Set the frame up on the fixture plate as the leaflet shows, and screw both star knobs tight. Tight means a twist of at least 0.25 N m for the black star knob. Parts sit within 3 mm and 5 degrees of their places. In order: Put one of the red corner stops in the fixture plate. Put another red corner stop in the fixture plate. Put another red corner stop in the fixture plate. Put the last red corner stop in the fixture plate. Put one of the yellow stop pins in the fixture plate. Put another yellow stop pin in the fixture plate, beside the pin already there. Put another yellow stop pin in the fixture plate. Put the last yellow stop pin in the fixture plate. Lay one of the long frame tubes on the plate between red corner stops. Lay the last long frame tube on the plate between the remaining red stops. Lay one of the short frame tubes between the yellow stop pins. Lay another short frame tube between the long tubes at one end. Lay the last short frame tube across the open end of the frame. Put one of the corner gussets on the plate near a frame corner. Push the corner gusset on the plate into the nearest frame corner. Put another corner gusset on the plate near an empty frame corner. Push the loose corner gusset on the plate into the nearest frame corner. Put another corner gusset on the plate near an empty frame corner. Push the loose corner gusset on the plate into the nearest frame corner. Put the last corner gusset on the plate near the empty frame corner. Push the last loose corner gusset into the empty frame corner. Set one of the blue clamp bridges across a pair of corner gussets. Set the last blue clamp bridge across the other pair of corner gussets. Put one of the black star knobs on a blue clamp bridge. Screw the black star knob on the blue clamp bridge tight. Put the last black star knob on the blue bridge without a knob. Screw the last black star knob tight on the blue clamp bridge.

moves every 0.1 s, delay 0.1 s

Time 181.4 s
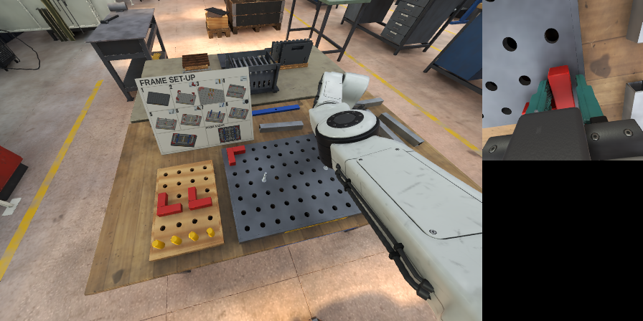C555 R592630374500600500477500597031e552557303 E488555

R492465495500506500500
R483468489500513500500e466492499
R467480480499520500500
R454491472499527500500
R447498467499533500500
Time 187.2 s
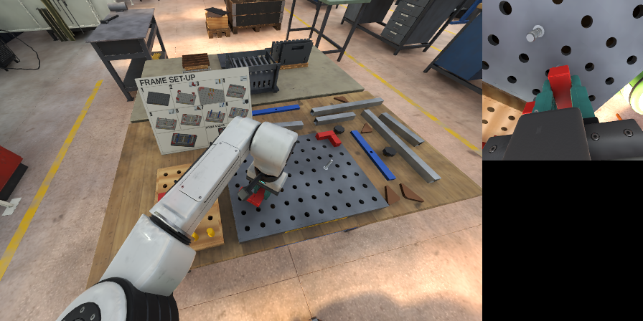C555 R526620302500600499591500459025e475563240 E488555

R564500506500469500500e530525542
R564500506500471500500e533521544
R564500505500474500500e533508548
R563500504500478500500e536505547
R563499505500485500500e540502547
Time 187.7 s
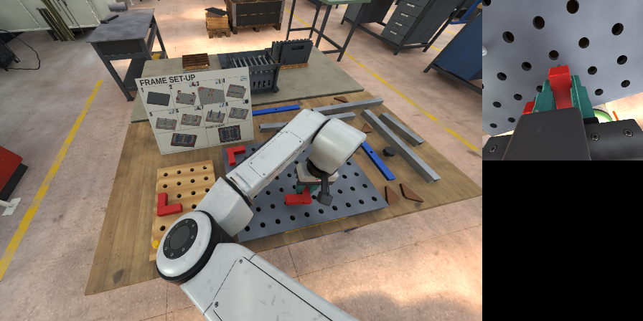C555 R560622306500600500599500511025e492572264 E488555

R563499505500491500500e542496548
R563499505500496500500e546495545
R563500506e551499539
R563500506e554501533
R561500505500500500500e555501528
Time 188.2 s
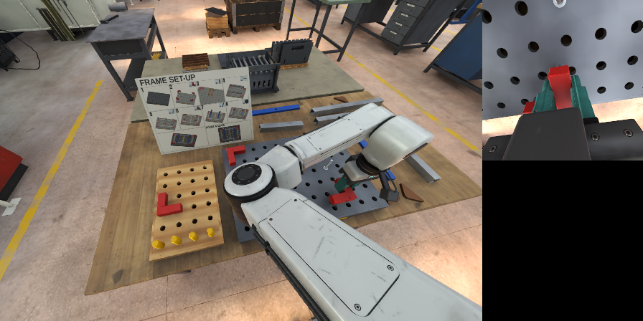C555 R593623309500600500597500523025e517572286 E488555

R556499504e551499523
R547498504e543497517
R527498503e525497509
Re508498503
hold
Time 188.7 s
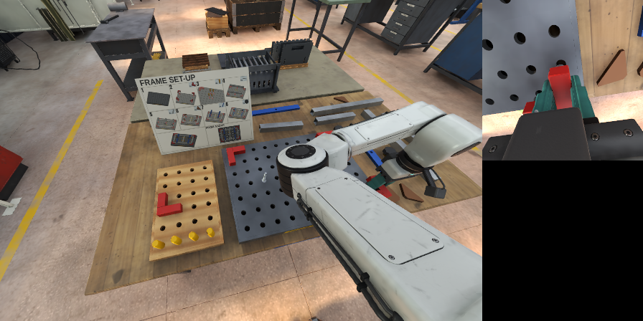C555 R616623311500600500597500523025e535572294 E488555

hold
hold
hold
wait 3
R499503500499500501500
R498508499
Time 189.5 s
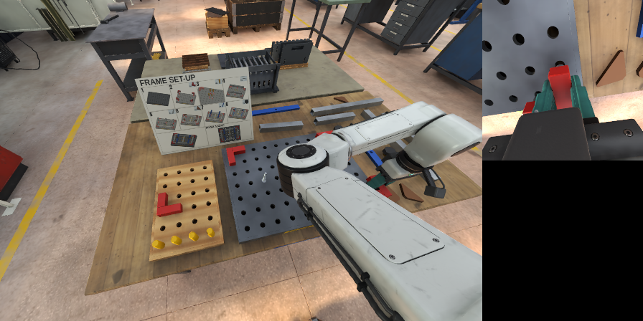C555 R615624311500600500597500523025e535572293 E488555

R499511499
R499509500
R500510500
R499511500
R499506500
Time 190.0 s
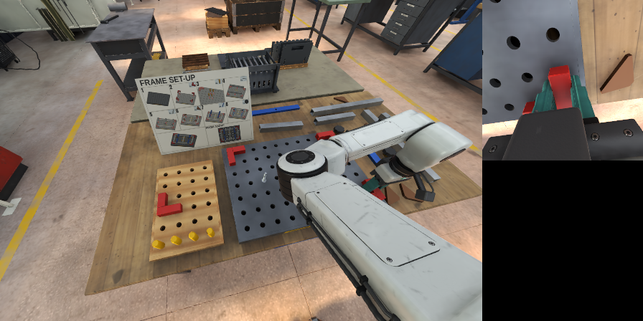C555 R615631311500600500597500523025e535575291 E488555

hold
R500499499
hold
R500501499500500500514
R499501500500500500506
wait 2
R500500499
hold
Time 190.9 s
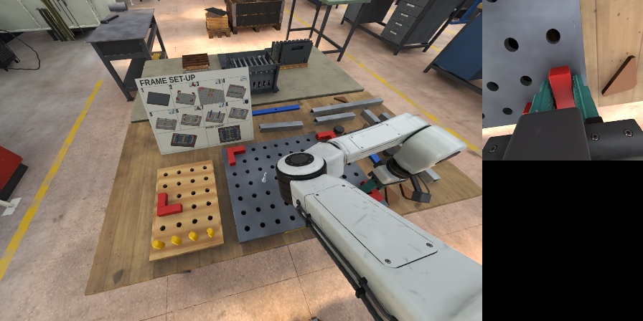C555 R615632311500600500597500523031e535576291 E488555

R500497500500500500508
R500485500e500492505
R499471500e498486508
R491466499e492484507
R480469499
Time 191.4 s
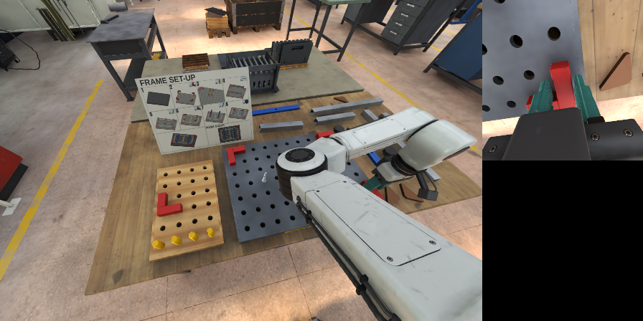C555 R615623311500600500597500523039e533571293 E488555

R462481498
R448492497e450486487
R439499495e442484480
R436501496e442489472
R435502496e445495464
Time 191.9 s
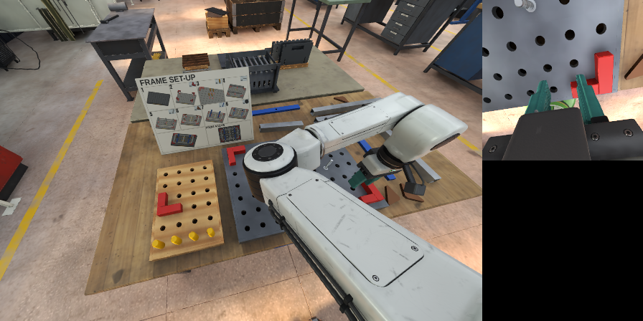C555 R590617309500600500597500523039e508565284 E488555

R435501496e449495460
R435500495e453493457
R436501495e457492455
R436501496e461490454
R435501496e465489453
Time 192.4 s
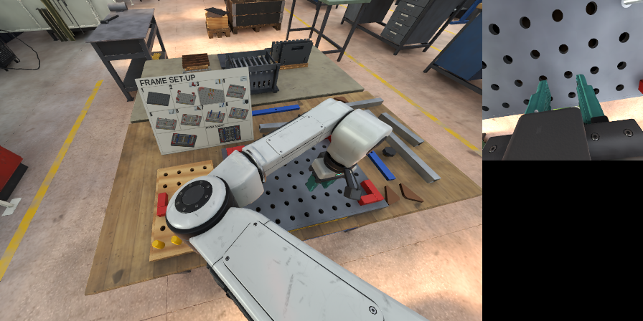C555 R556618307500600500597500523039e484562261 E488555

R435501496e470489453
R436501496e475488455
R436501496e479488456
R435500496e483488459
R436500496e488495461
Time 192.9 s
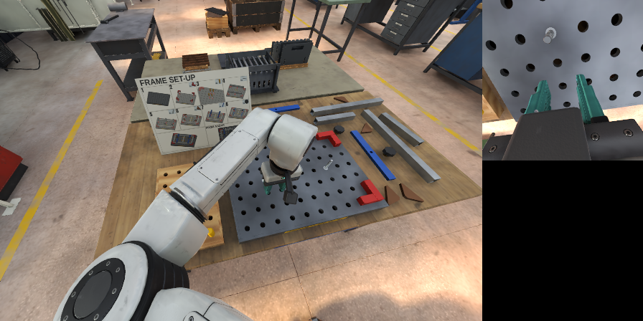C555 R522618304500600500597500523039e471556236 E488555

R436501496e492499464
R436501495e494496469
R435501495e494491475
R436501496
R436501496
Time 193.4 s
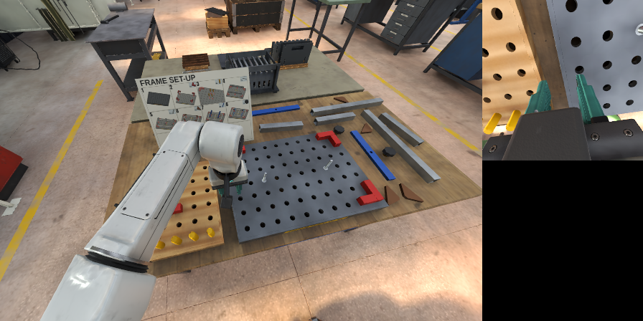C555 R487619301500600499597500523039e468553221 E488555

R436500496
R436500496e498493494
R436501496e498492500
R436501496e498492506
R442501497
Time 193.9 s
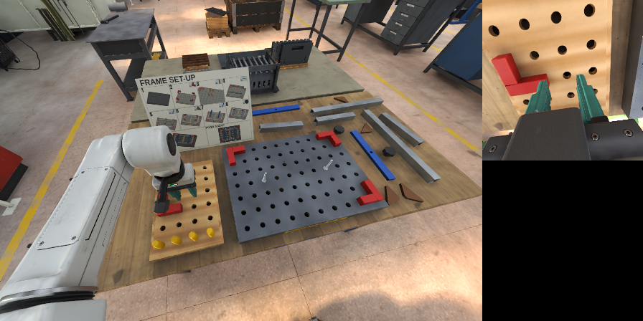C555 R450620299501600499597499523039e467550219 E488555

R450500497
R471500498
R490500500
hold
hold
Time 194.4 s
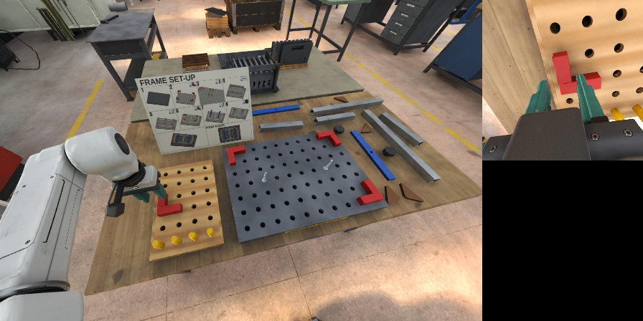C555 R436620297500600500597500523039e467549222 E488555

hold
hold
R501499500
R502500500
hold
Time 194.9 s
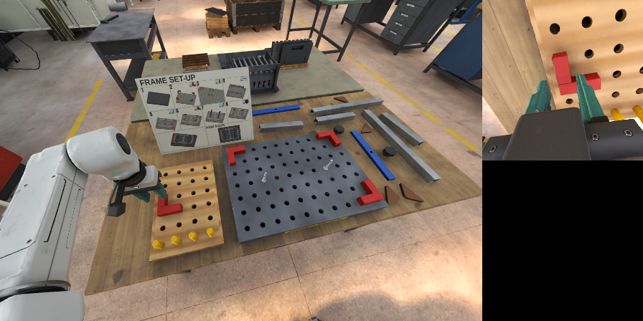C555 R436620298500600500597500523039e467549222 E488555

hold
R500499500
hold
R500507500
R500521500
R500531501
R500532501
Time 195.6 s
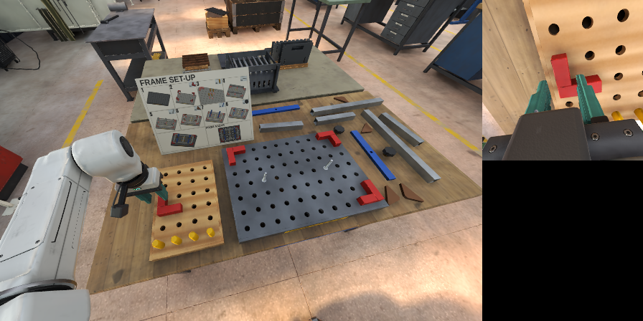C555 R436626298500600500597500523039e468554223 E488555

R500523500500500500474
R500511499e501502502
hold
R500500500
hold
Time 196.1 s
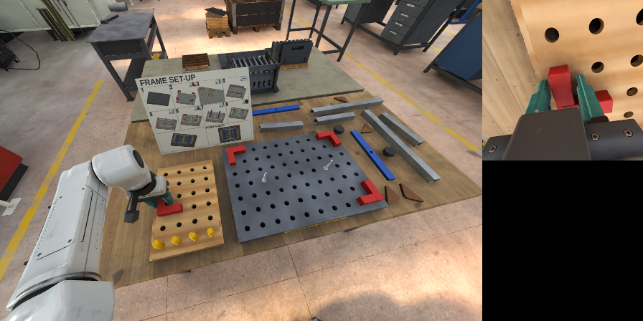C555 R436634298500600499597500523033e469556225 E488555

hold
hold
hold
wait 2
R500486500
R501473500
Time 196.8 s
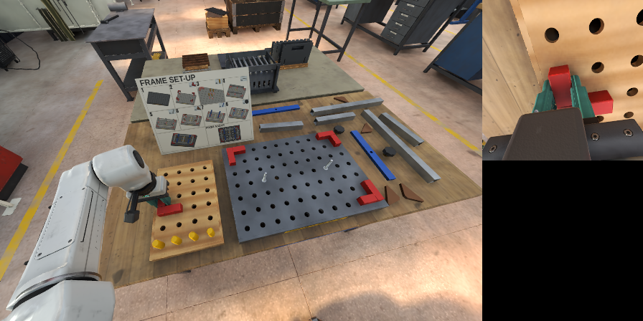C555 R436631298500600500597500523025e469555224 E488555

R508462499
R518462497500500500500
R535471493e495487480
R552482490e498495475
R563489488e500501477
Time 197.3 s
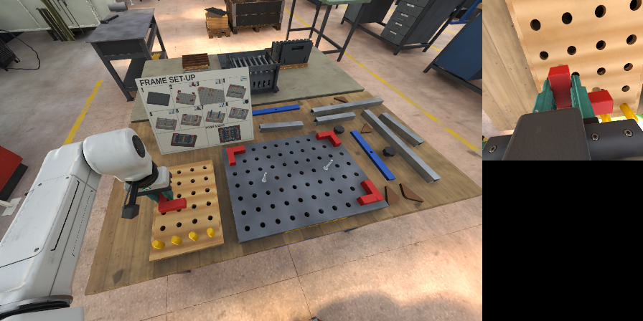C555 R450618295499600500597501523025e467549215 E488555

R566491487e501503482
R566491487e501502487
R567491487e501502493
R567491487e501504499
R566494488e501506504
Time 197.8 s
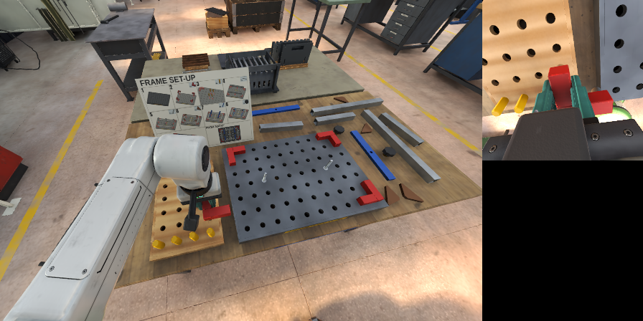C555 R485614289499600500597501523025e467551208 E488555

R558503489e502510508
R548512491e504515509
R530520495e505517506
R515523497e505514502
R505515499e502508499
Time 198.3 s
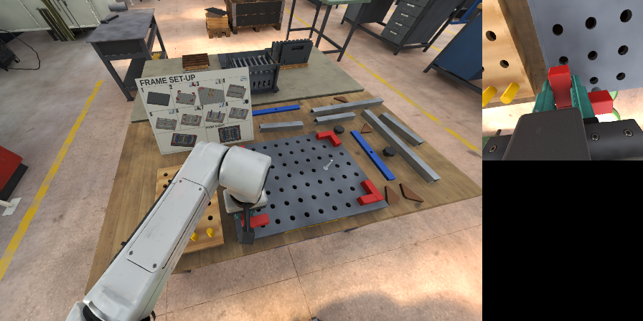C555 R506623285499600500597501523025e469558211 E488555

Re501503500
R500498500
hold
hold
R500498500500500499500
R500501500
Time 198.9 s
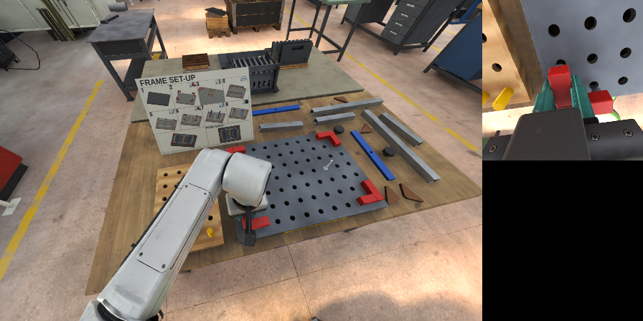C555 R506623285500600500597500523025e470559211 E488555

R500506500
R501510500
R500510500
R500510500
R500511500
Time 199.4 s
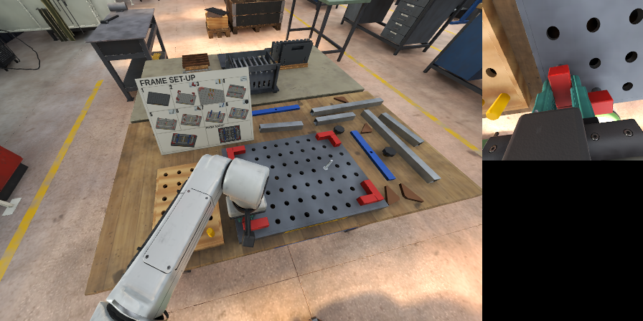C555 R506629286500600500597500523025e471562211 E488555

R500508500
R500503500
hold
hold
R500498500
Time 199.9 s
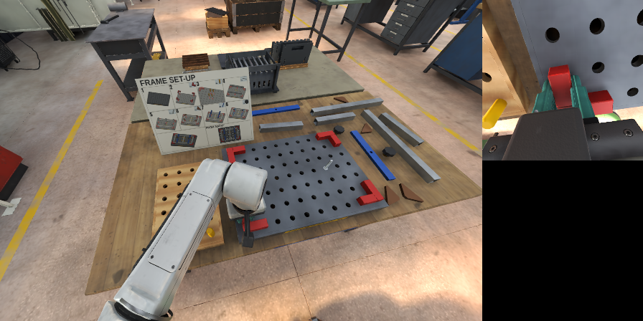C555 R506631286500600500597500523025e471564211 E488555

hold
hold
hold
R500500500500500500515
R500500500500500500506
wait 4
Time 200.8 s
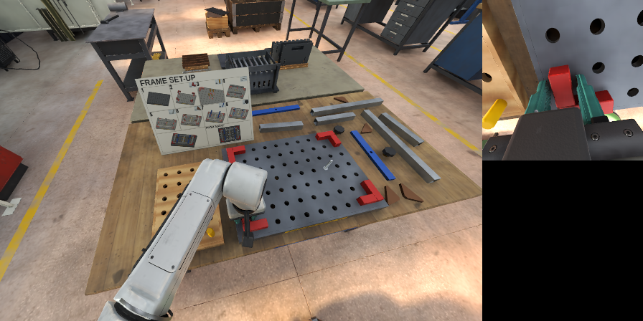C555 R506632286500600500597500523033e471564211 E488555

hold
hold
R500495500
R500484500
R498473499
R494468497500500500503
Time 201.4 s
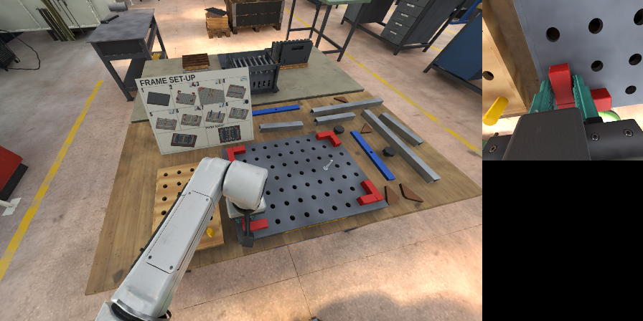C555 R506627286500600500597500523031e470561211 E488555

R485470493
R472481487500501500500
R462491483
R458497481e500486467
R460499482
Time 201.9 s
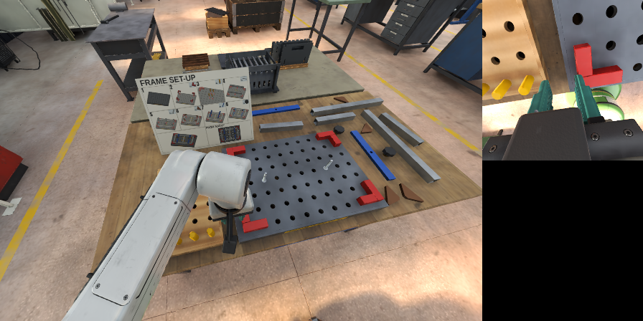C555 R490617279500600500598500522034e469553199 E488555

R467500485
R477500490500501500500
R489500495
hold
hold
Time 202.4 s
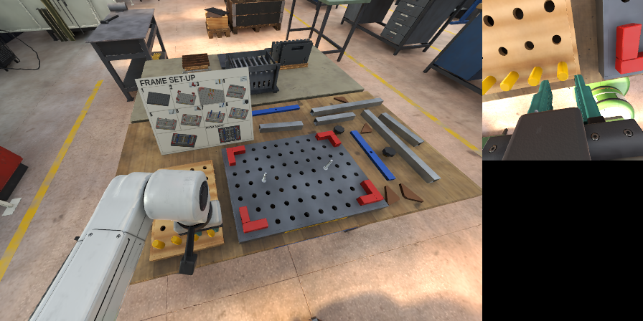C555 R480617274500600500598500521034e470551192 E488555

R500514501
R500528501
R501534500
R501529499500500500475
R500518500
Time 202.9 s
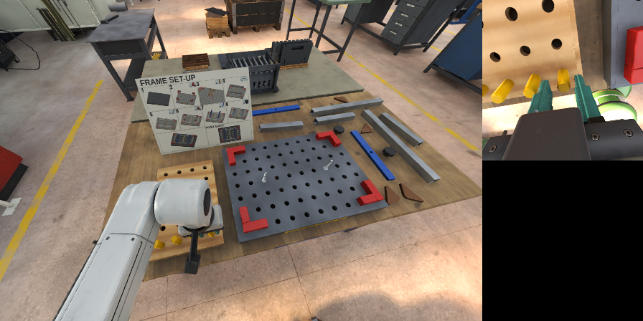C555 R480629274500600500598500521034e472558193 E488555

R500507500
hold
hold
hold
hold
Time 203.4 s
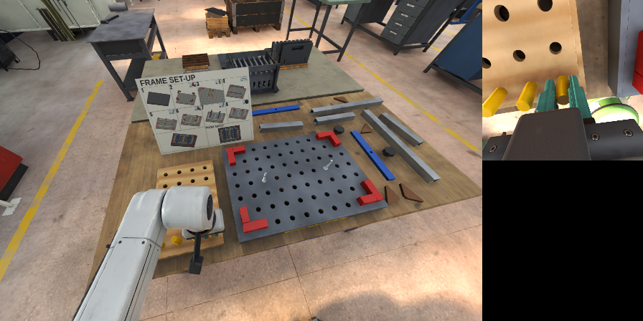C555 R480631274500600500598500521019e472559193 E488555

hold
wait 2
R500487500e496489501
R501474500e494483501
R504465502
R510463505
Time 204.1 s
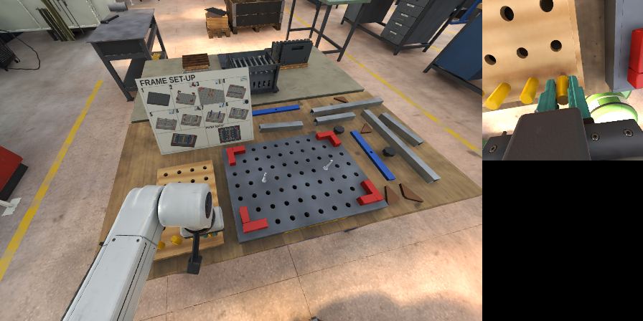C555 R481622274500600500598500521018e471554193 E488555

R524470512
R538481519
R549492524
R554499526e498508548
R556502528e501509554
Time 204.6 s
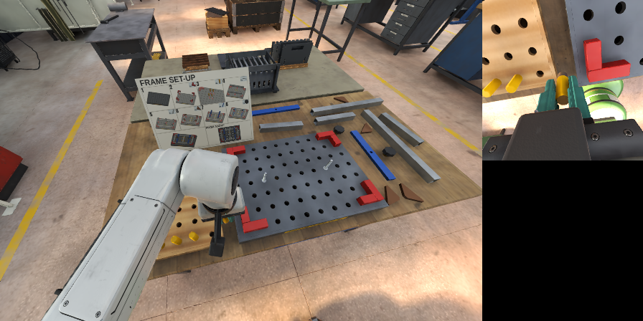C555 R498613283500600500598500521018e468554209 E488555

R556502528e505511556
R556502528500500500500e510513558
R556501528e515513560
R557502527e519512560
R556502527e524510559
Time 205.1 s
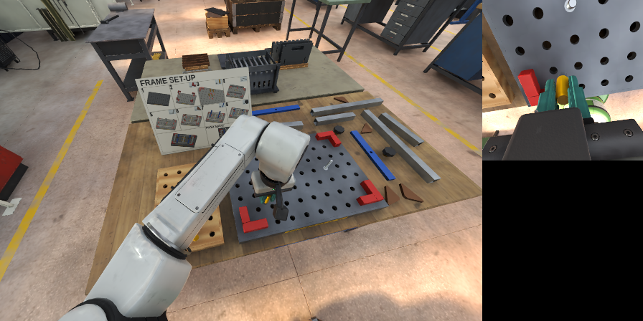C555 R528615298500600500598500521018e474560240 E488555

R556502528e528509557
R555501528e532507555
R552502525e533506549
R546503522e532505541
R532508516e524506526
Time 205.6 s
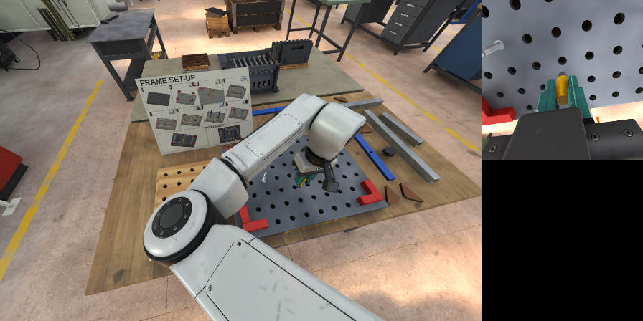C555 R556616313500600499598500521018e490563268 E488555

R518512509e514507511
R507509503e505505502
hold
hold
R499499500
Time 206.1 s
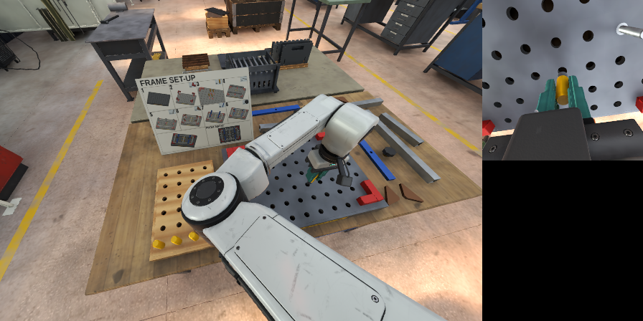C555 R563620316500600500598500521018e494566271 E488555

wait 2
R500506500
R500512500
R500513499
R500512499
R500512500
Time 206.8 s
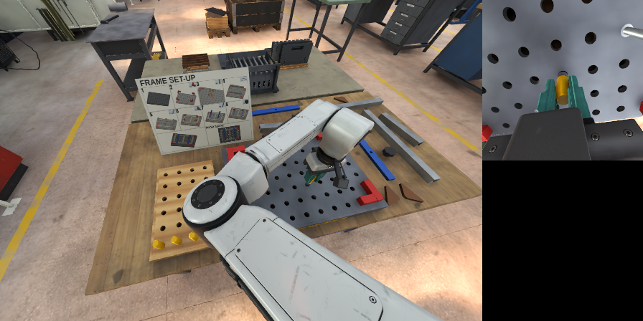C555 R563625316500600500598500521018e494568270 E488555

R500513500
R500508500
hold
hold
R500499500
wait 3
R500500500500500500514
R500500500500500500507
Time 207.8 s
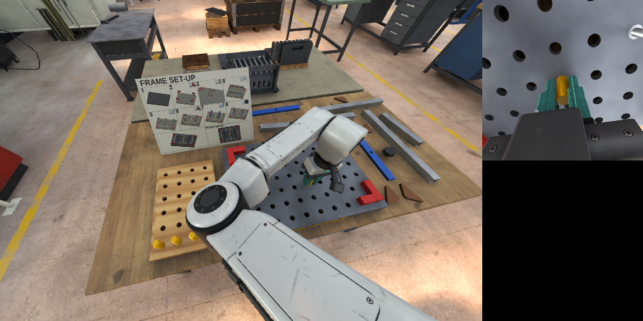C555 R563629316500600500598500521018e495570269 E488555

hold
hold
R500494500500500500505
R500481500
R498469499
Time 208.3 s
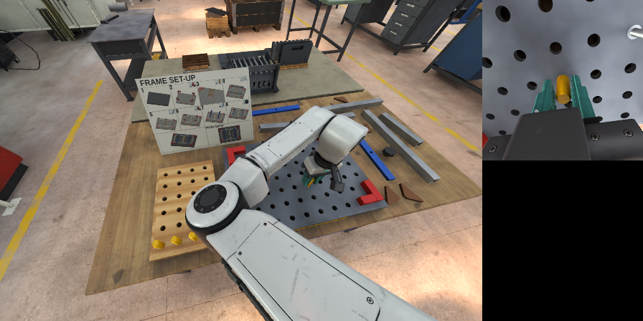C555 R563625316500600500598500521026e494569270 E488555

R494462497
R485466493e485482495
R470480486e476487479
R456493479e468493462
R446500475500501500500
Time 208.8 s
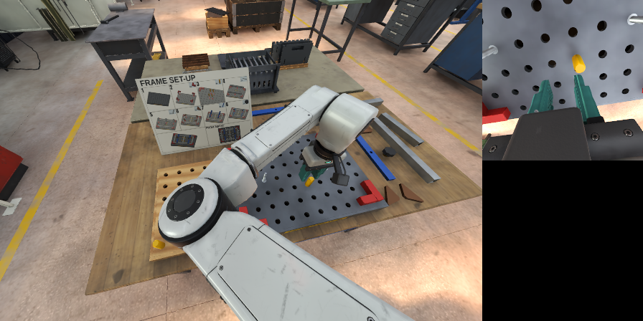C555 R551612311500600500598500521033e485562262 E488555

R442502473
R442503473
R442503473499501500500e476491440
R441503472e480487440
R441503472500501501500
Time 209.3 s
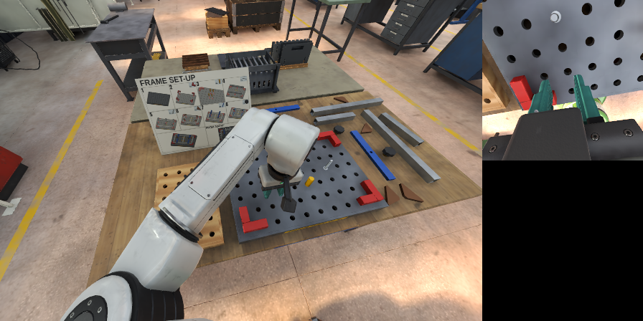C555 R520614296500600500598500519033e471559230 E488555

R442503473500501500500
R442502473500501500500
R441503473e498488450
R441503473500501501500
R442503473
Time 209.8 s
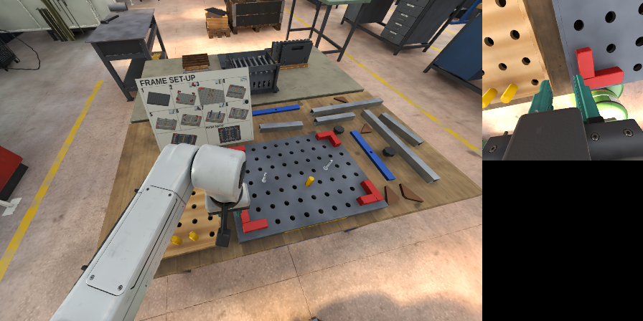C555 R489616281500600500598500517033e469553201 E488555

R446503474500501500500
R453502478
R465501484e502492484
R482500492e500493494
R495500498e500498499
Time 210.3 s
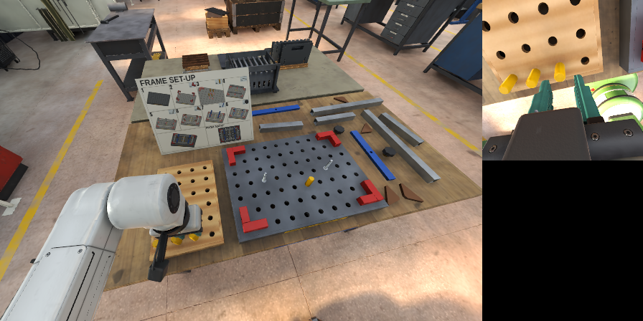C555 R468617271501600500599499517033e471550189 E488555

hold
hold
R501514500
R501529500499501501500
R501534500
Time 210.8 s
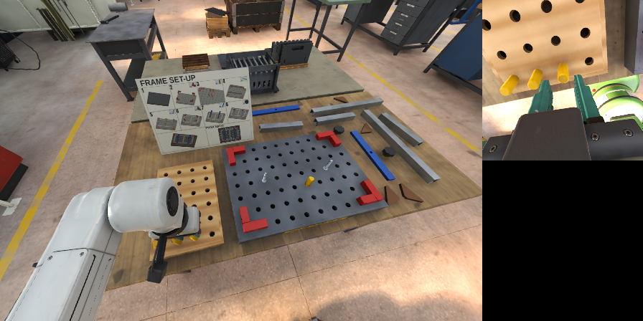C555 R468623271500600500599500516033e471554189 E488555

R500529500500500500476
R500518500
R500507500
hold
hold
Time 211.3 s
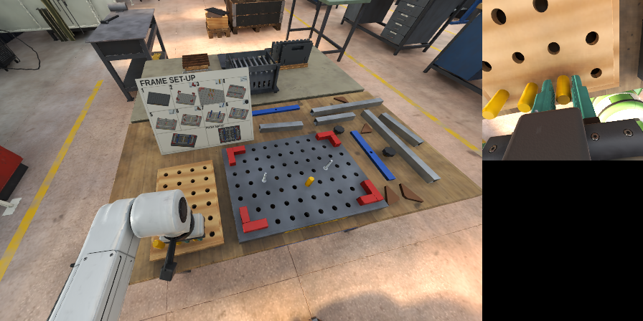C555 R468631271500600500599500516019e473558190 E488555

hold
hold
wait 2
R500487500
R501475500
R505467502e494481500
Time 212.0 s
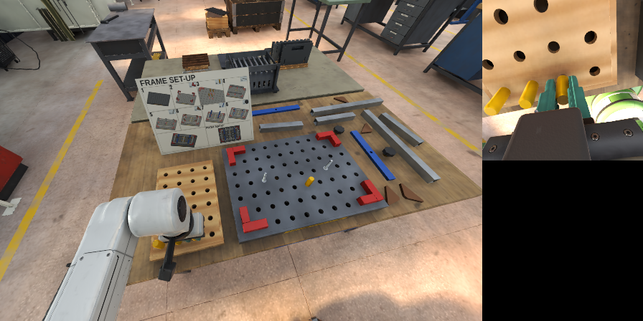C555 R468626271500600500599500516018e472556190 E488555

R512467506e493482505
R527476514e493489514
R542487521
R551494525
R555496527
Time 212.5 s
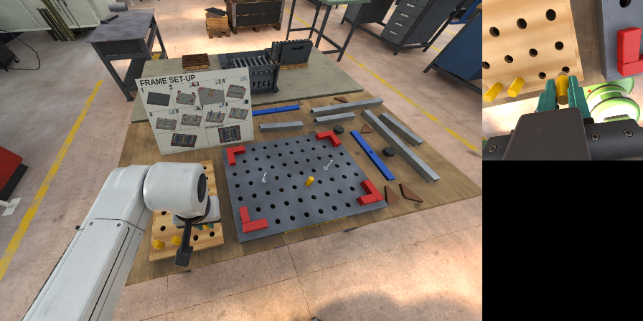C555 R487616281500600500599500516018e469552199 E488555

R557497528
R557497528e500508550
R557497528e503507553
R557496528e507508556
R557497528e512509558
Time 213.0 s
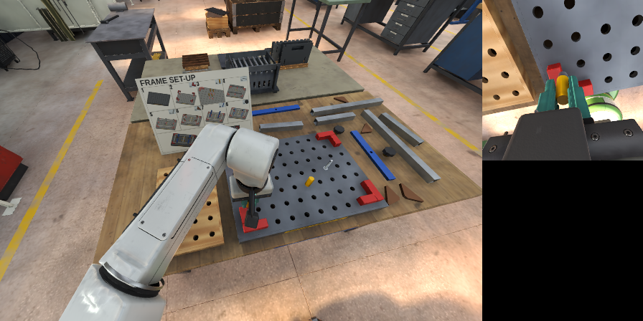C555 R514614295500600499599501516018e470557226 E488555

R557497528e517509559
R556497528e521507559
R555498527e525506557
R550501525e527507550
R542506520e526508539
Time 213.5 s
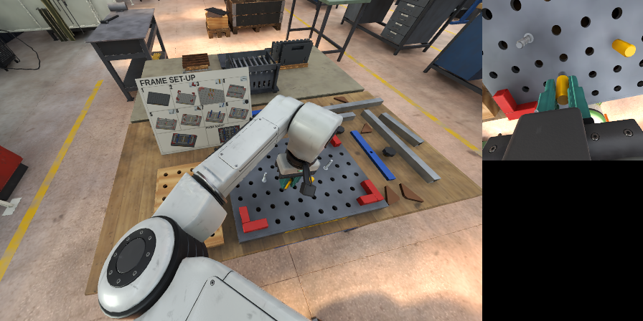C555 R543614309500600499599501516018e481561256 E488555

R527514513e518509522
R513519506
R504514502
hold
hold
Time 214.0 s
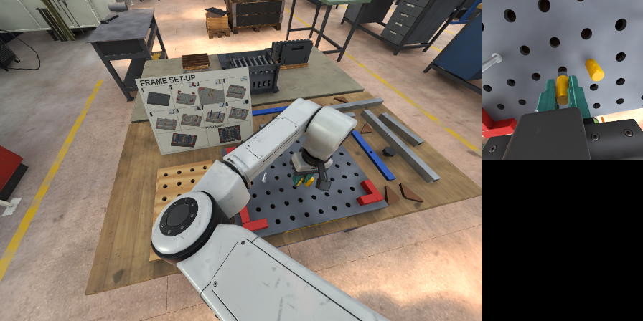C555 R551620313500600500599500516018e486565262 E488555

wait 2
R499505500
R499512500
R500513500
R500511500
R500512500
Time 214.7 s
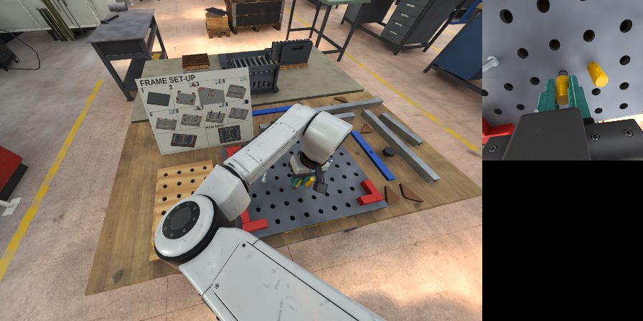C555 R551625313500600500599500516018e487567261 E488555

R500513500
R500508500
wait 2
R500501500500500500514
R500501500500500500507
hold
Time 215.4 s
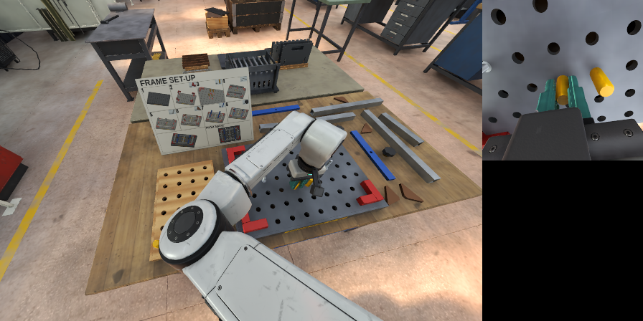C555 R551629313500600500599500516018e487569260 E488555

hold
hold
hold
R500491499500500500508
R500477499
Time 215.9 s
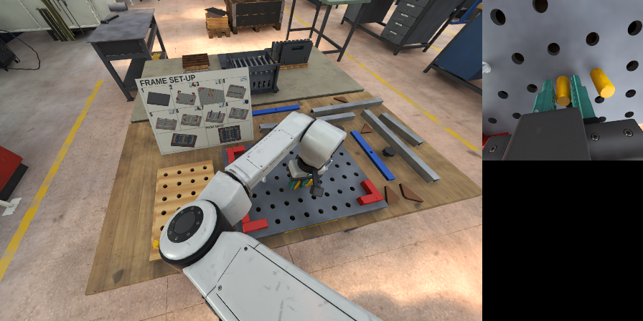C555 R551628313500600500599500516025e487569260 E488555

R498466499e493482505
R494461497e490478503
R482468492500501500500
R466483484
R453495478500501500500
